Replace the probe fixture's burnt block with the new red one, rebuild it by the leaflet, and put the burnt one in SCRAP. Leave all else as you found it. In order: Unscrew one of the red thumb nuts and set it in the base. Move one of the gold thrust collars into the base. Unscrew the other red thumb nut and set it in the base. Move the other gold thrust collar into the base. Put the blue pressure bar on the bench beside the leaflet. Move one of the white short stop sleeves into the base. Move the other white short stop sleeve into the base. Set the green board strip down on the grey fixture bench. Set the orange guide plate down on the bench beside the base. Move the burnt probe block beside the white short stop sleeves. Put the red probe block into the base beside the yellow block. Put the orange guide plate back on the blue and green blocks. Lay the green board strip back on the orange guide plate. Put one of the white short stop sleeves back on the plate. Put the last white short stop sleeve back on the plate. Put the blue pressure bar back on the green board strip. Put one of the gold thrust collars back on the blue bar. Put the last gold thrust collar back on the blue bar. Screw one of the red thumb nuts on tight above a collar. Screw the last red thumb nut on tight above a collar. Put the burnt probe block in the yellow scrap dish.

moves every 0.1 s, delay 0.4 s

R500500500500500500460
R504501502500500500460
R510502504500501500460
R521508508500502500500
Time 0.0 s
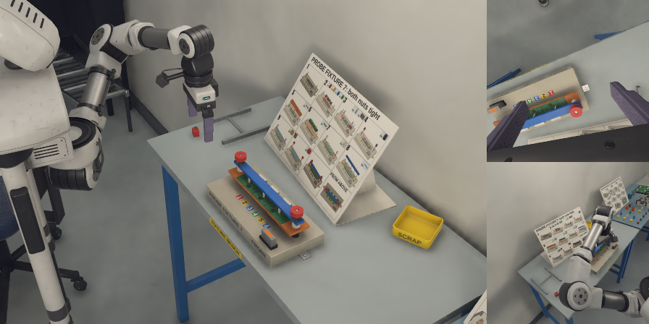C537 R474715568500600501462499592110e412688625

R531518511500503500460
R537527514500503500460
R539531515500503500470e521516502
R536534514500504499500e519517502
R531538512500504499500e516518503
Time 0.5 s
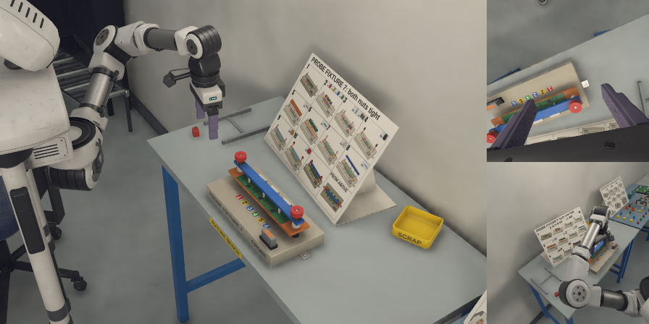C537 R480717571499600501463499593080e415689625

R522535508500503499500e512518504
R513529504500502499500
R505518502
hold
hold
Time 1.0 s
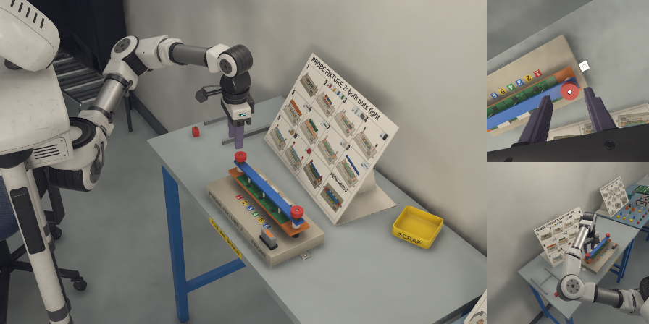C537 R497734577499600500469500595043e425697626

hold
R500508500
R499515499501501500500
R499517499
R499513499
hold
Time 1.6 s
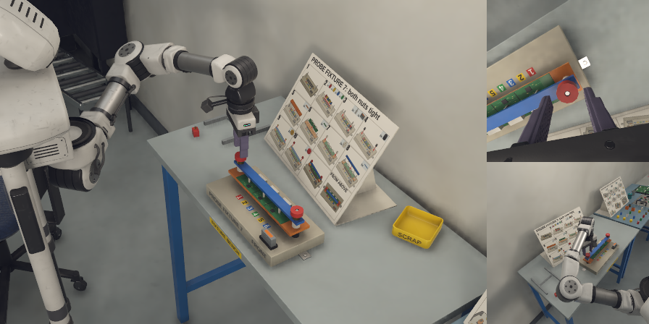C537 R499740578500600500470500595043e426701628

R500503500
hold
R500500500500500500460
R500500500500500500460
R500500500500500500460
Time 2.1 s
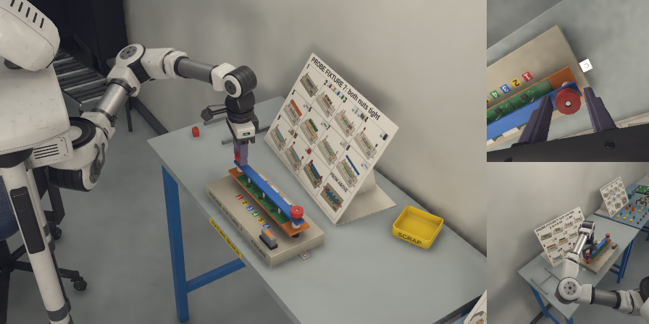C537 R498747578500600501471499596043e426704629

hold
hold
R500500500500500500468
hold
hold
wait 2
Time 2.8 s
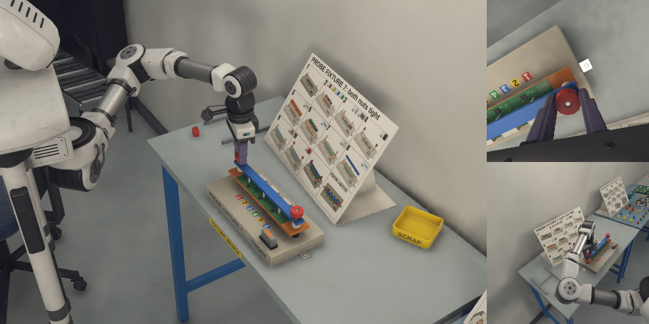C537 R499747578500600501471499596030e427704629

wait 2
R500500500499476500500
R500499500499453500500
R500499500499440500500
R500499500500440500500e496489497
R500499500500439500500
R500499500500439500500e500501500
R500499500500439500500
R500499500500439499500e500504502
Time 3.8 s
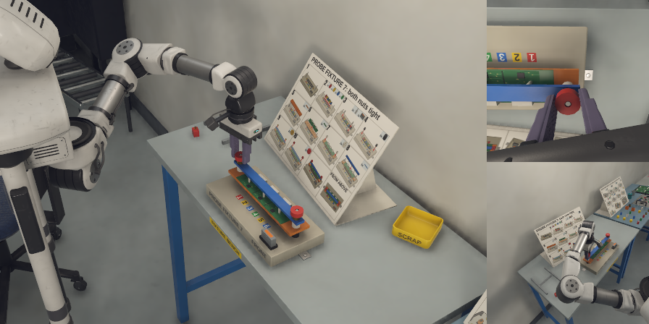C537 R499747578499600501421499562030e425699627

R500499500500439499500e498498500
R500499500500439499500e500504502
R500499500500439499500e498497499
R500499500500439499500e500502501
R500499500500439499500e499500500
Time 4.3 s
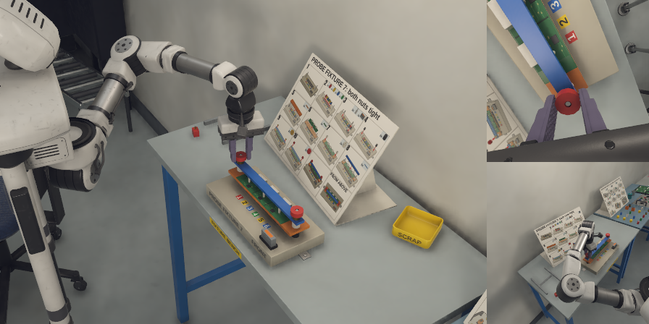C537 R499747578499600501407499462030e424697626

R500499500500439499500e500504502
R500499500501439500500e499499500
R499499500501440500500e500501501
R499499500501440500500e499497499
R499499500501439500500e500499500
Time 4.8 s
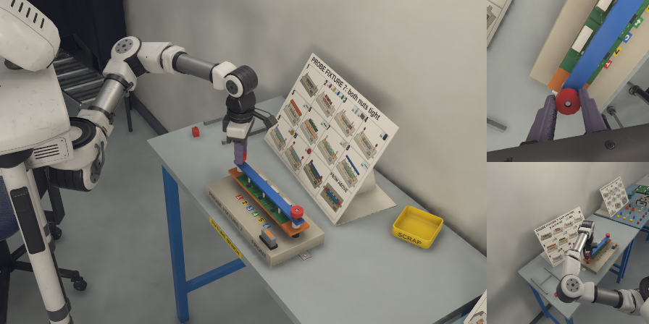C537 R499747578499600500487500401030e424698627

R500499500501439500500e500496498
R500499500501439500500e500499500
R500499500500439500500e500496498
R500499500500439500500e501499499
R500499500500439500500
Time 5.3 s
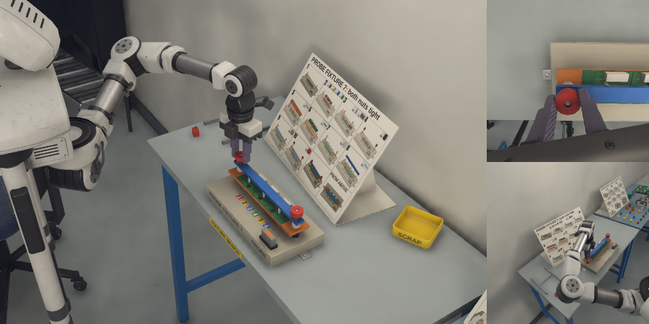C537 R499747578500600500579500439030e424698627

R500499500500443500510e496486495
R500499500500462500508
hold
hold
hold
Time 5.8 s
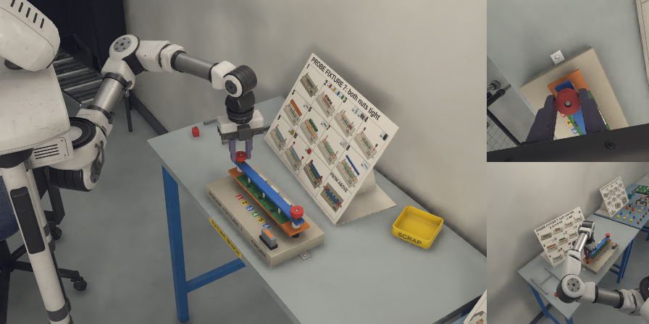C537 R499747578500600500592500538030e423696626

hold
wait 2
R500500500500524500500
R500500500500549501500
R500501499500563501500
R500501500500564500500e510527507
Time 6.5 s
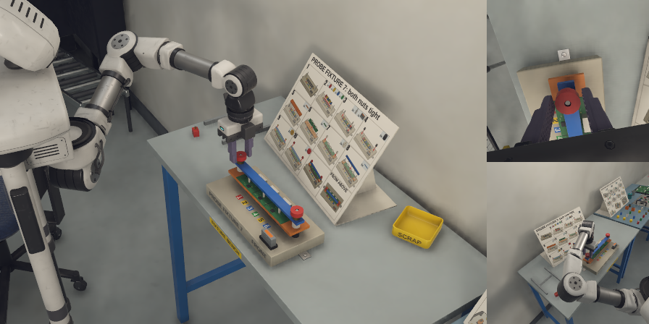C537 R499746578500600501581500558038e423693625

R500500500500564500500
R500500500500564500500
R500500500500564500500e502506501
R500501500500564500500e499501501
R500500500500564500500e499496499
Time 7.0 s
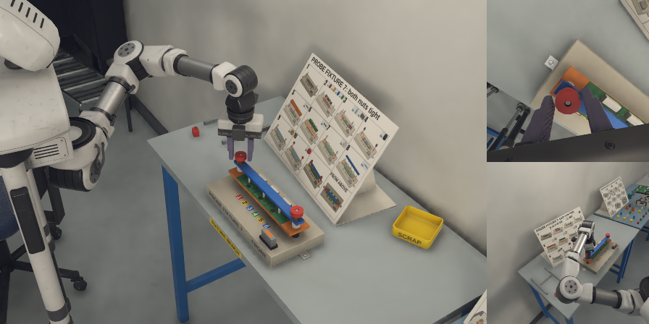C537 R499746578499600500597501476038e426701628

R500500500500564500500e500500500
R500500500500564500500e498498500
R500500500500564500500e499500501
R500500500500564500500e499498500
R500500500500564500500
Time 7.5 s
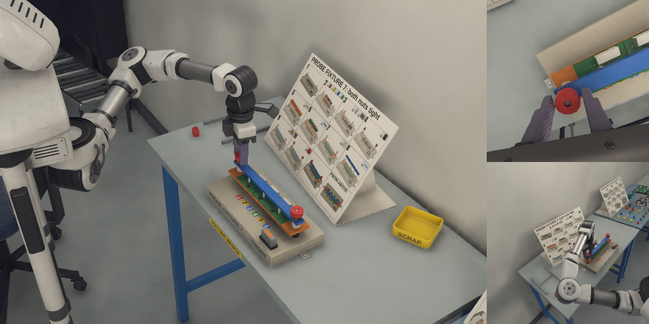C537 R499746578499600501522501402038e427706629

R500500500500564500500e499500500
R500501500500565500500e501502500
R500500500500564500500e498495499
R500500500500564501500e502502500
R500500500500564500500e499496499
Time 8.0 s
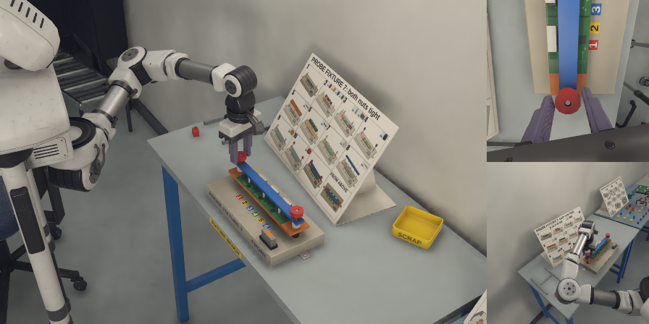C537 R499746578500600501423500437038e427706629

R500500500500564500500
R500500500500564500500e499499500
R500500500500564500500e501502500
R500500500500564500500e498495499
R500500500500564500500e501501500
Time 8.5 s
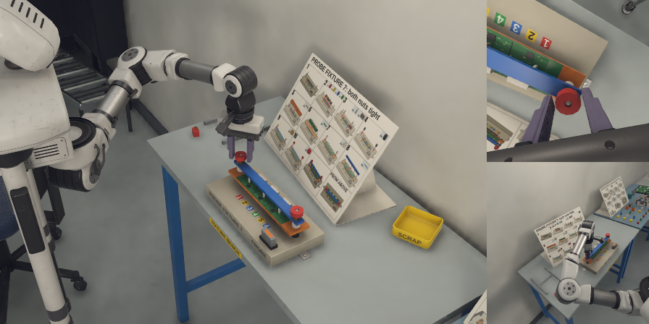C537 R499747578500600501409500541038e427706629

R500500500500564500500
R500500500500561500462
R500501500500540500500
R500501500501517500500
R500500500
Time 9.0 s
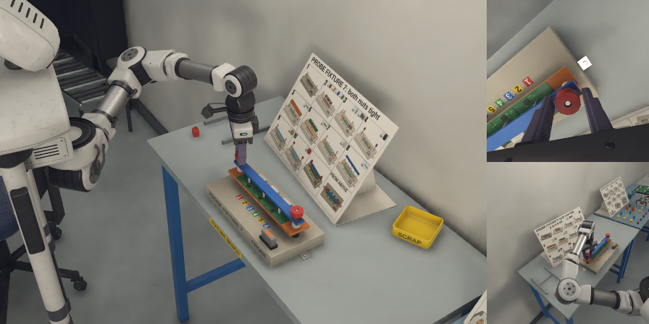C537 R499746578500600500496500600038e427706629

hold
hold
R500500500500475500500
R500500500500451500500e493480497
R500500500500437500500
R500500500500436500500
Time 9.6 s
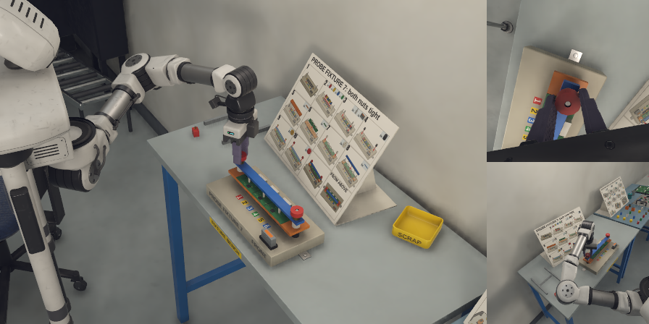C537 R499747578500600500542500591030e429712630

R500500500500436500500
R500500500500436500500
R500500500500436500500e496488497
R500500500500436500500e498492497
R500500500500436500500e500500500
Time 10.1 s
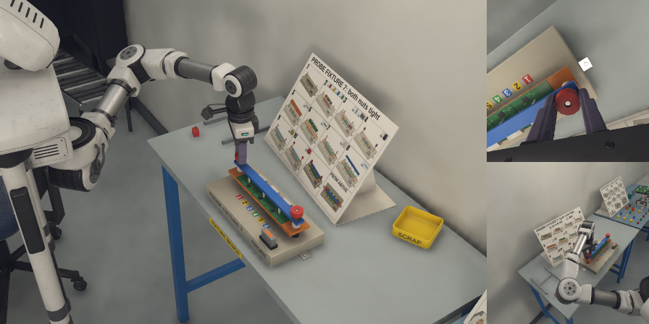C537 R499747578500600500468500595030e426703628

R500500500500436500500e499499500
R500500500500436500500e501502501
R500500500500436500500e500498499
R500500500500436500500e500500500
R500500500500436500500e500502501
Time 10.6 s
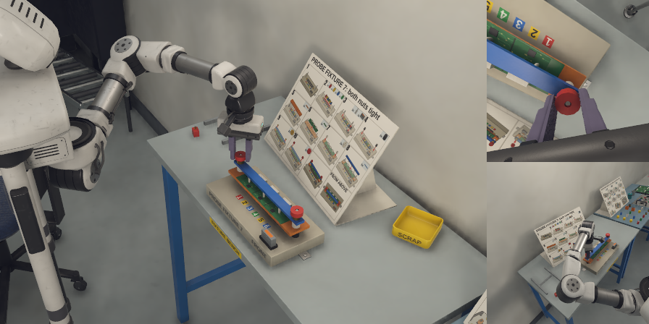C537 R499747578500600501401500514030e424697627

R500500500500436500500e500500500
R500500500500436500500e500500500
R500500500500436500500e499497499
R500500500500437500500e500502501
R500500500500436500500e499499500
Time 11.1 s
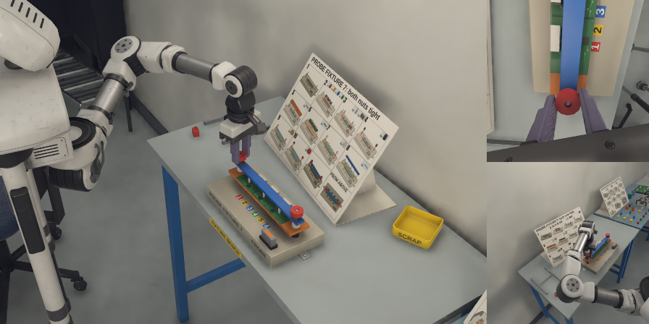C537 R499747578500600501443500418030e424698627

R500500500500436500500e501504501
R500500500500436500500e499498500
R500499500500436500500e500501501
R500500500500436500500e501501500
R500499500500436500500e500501500
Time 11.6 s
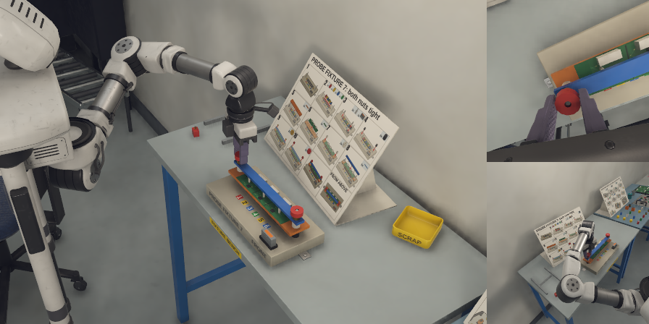C537 R499747578499600501547501412030e424697627

R500499500500436500500
R500499500500440500510e494482494
R500499500500461500508
R500499500500483500500
hold
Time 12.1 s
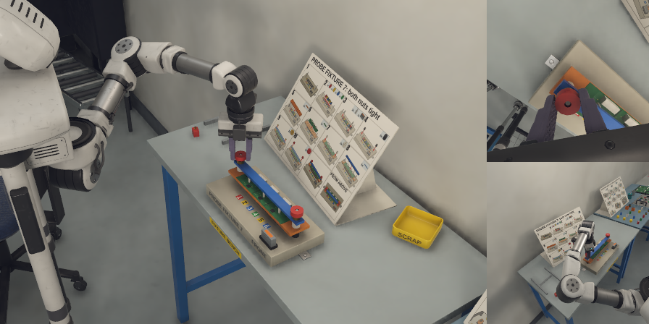C537 R499746578499600500600501502030e424698627

R500500500
hold
hold
hold
hold
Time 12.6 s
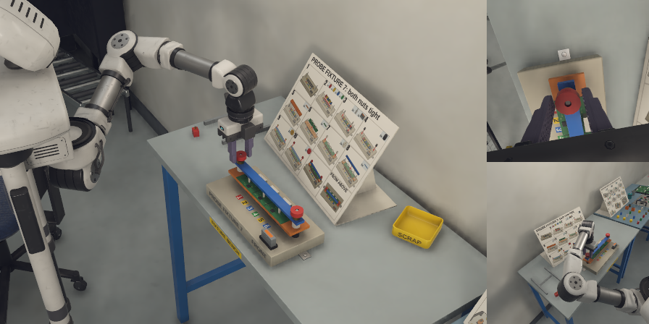C537 R499746578499600500582500557038e423692625

R500500500500525500500
R500500500500550500500
R500501500500563500500
R500500500500564500500e510527507
R500500500500564500500
R500500500500564500500
R500500500500564500500e503506501
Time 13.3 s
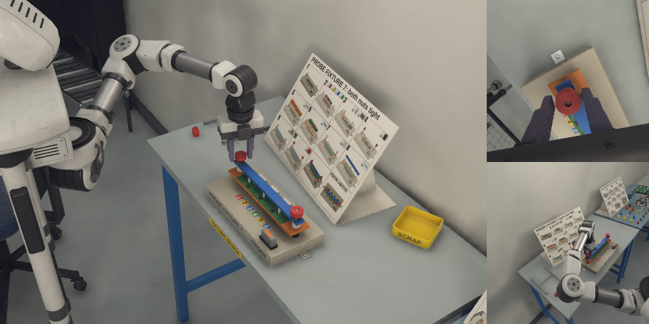C537 R499746578499600500599501517038e424696626

R500500500500564500500e500500500
R500500500500564500500e498494499
R500501500500564500500e500500500
R500500500500564500500e499498500
R500500500500564500500
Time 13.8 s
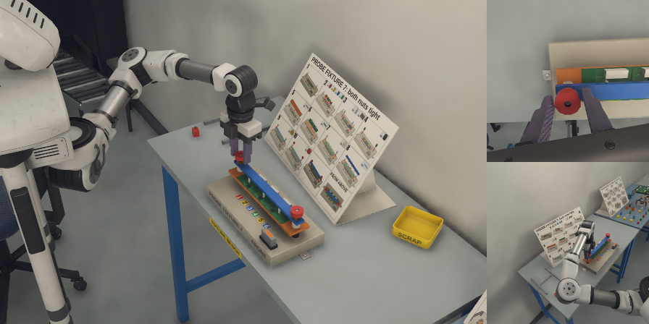C537 R499746578499600501559501420038e428706629

R500500500500564500500e500500500
R500501500500564500500e500503501
R500500500500564500500e498495499
R500500500499564500500e501502500
R500499500500564500500e499496499
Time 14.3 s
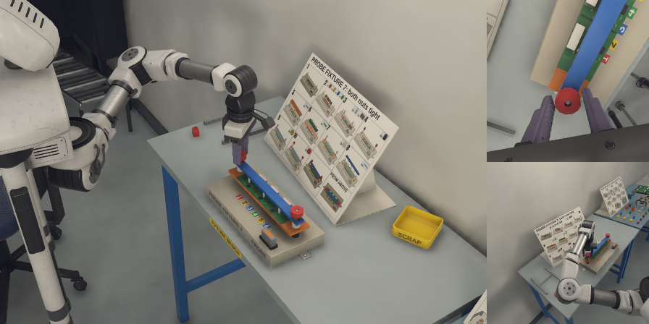C537 R499746578500600501455501411038e427706629

R500500500500564500500e501502500
R500500500500564500500e499496499
R500500500500564500500
R500500500500564500500e499498500
R500501500500565500500e501502500
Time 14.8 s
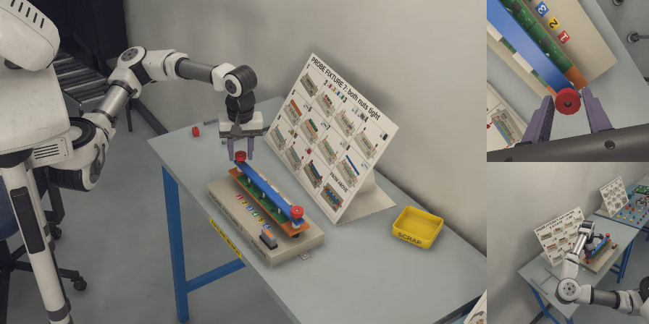C537 R499746578500600501400500500038e427706629

R500500501501564500500e499495499
R500500500500564500500e501502500
R500500500500564500500
R500500499500560500462
R500500500500540500500
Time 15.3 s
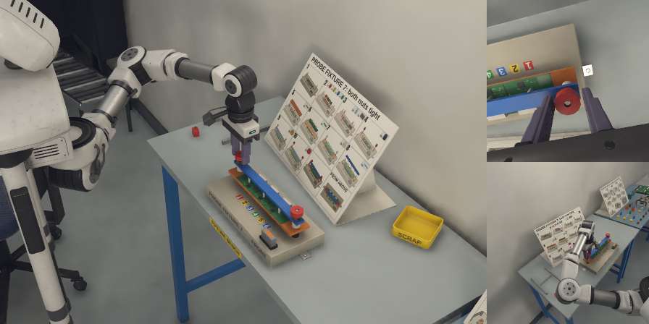C537 R499746578500600500456500590038e427706629

hold
hold
R500500500501500500500
hold
hold
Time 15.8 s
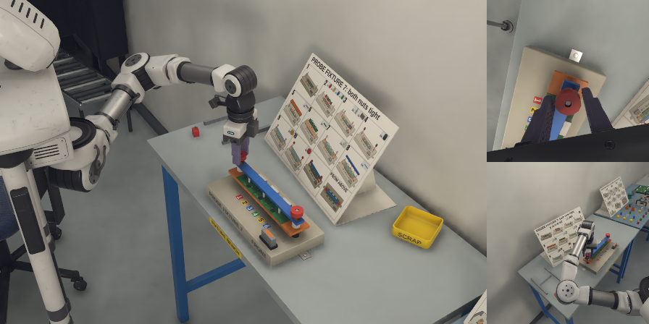C537 R499746578500600500543500590038e429711630

R500500500500500500500
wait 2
R500500500500475500500
R500500500500451500500e493480497
R500500500500437500500
R500500500500436500500
R500500500500436500500
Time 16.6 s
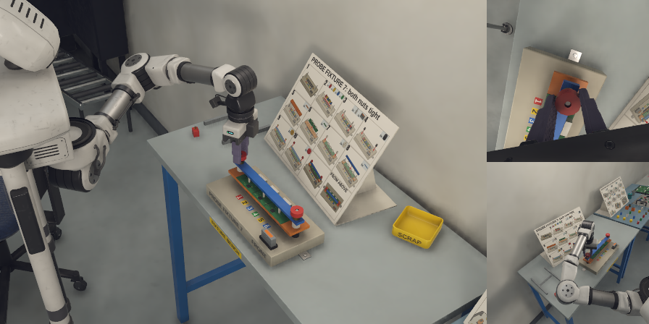C537 R499746578500600500543500590030e429711630

R500499500500436500500
R500499500500436500500e496488497
R500499500500436500500e498495499
R500499500500436500500e501501500
R500499500500436500500e500498499
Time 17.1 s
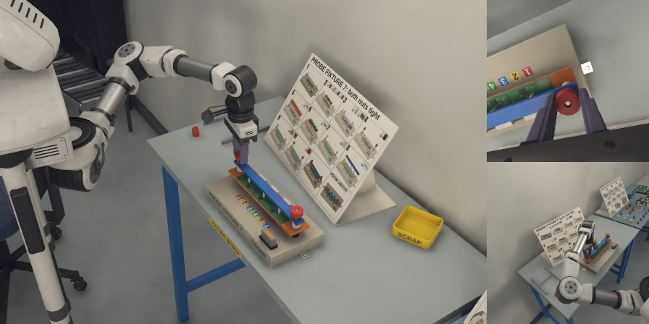C537 R498746578500600500450499586030e425701628

R500499500500436500500e500500500
R500499500500435500500e501501500
R500499500500435500500e500500500
R500499500500436500500e500499500
R500499500500436500500e499496499
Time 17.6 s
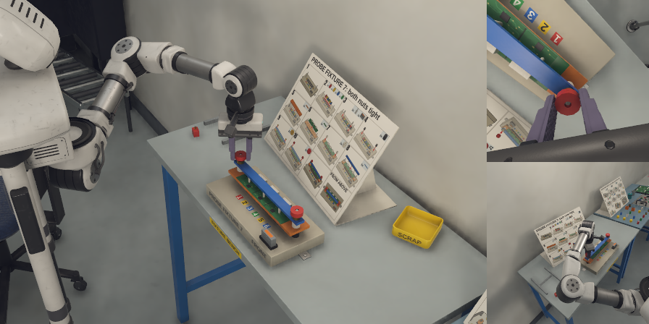C537 R499746578500600501400500494030e424698627

R500499500500436500500e500502501
R499499500500436500500e498497499
R499499500500436500500e500501500
R499499500500436500500e499497499
R500499500500436500500e501502501
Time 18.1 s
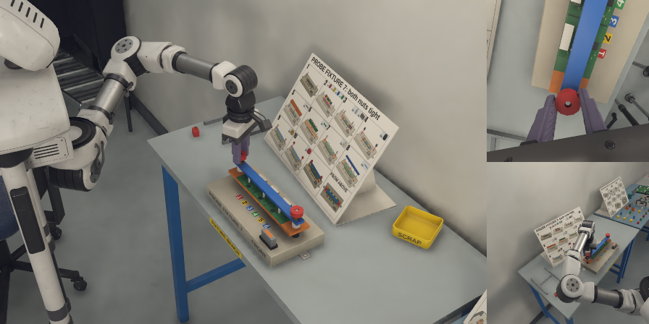C537 R499746578500600501461500408030e424697627

R500499500500436500500e501501500
R500499500500435500500e500502501
R500499500500435500500e499499500
R500499500500436500500e499497499
R500499500500436500500
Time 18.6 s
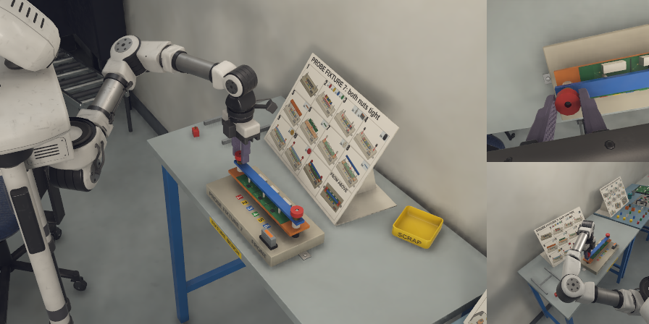C537 R499746578500600501565501424030e424697627

R500499500500440500510e496488496
R500499500500460500508
R500499500500483500500
hold
hold
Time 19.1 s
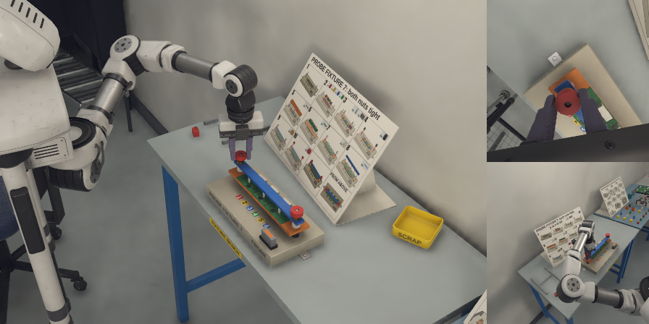C537 R499746578499600500597501524030e424695626

hold
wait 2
R500500500500525500500e505514505
R500501500500549500500
R500501499500563500500
R500500500500564500500
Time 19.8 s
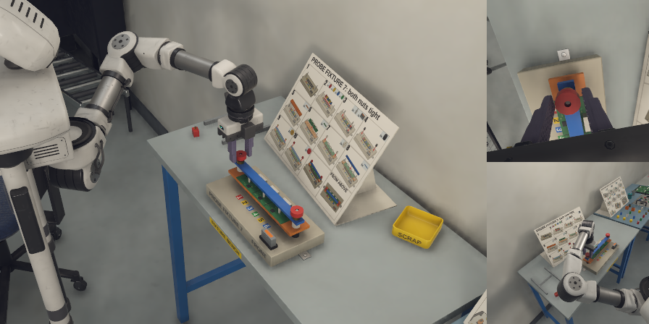C537 R499746578499600501583500556038e423693625

R500500499500565500500
R500500500500564500500e505512502
R500500500500564500500e503508501
R500500500500564500500e500498499
R500501500500564500500e501502500
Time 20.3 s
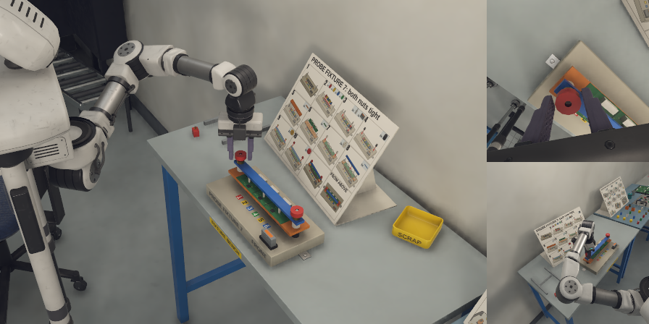C537 R499746578500600501599500484038e426702628

R500500501500564500500e499496499
R500500500500564500500e501502500
R500499500500564500500e499496499
R500500499500564500500e500502501
R500500500500564500500e500500500
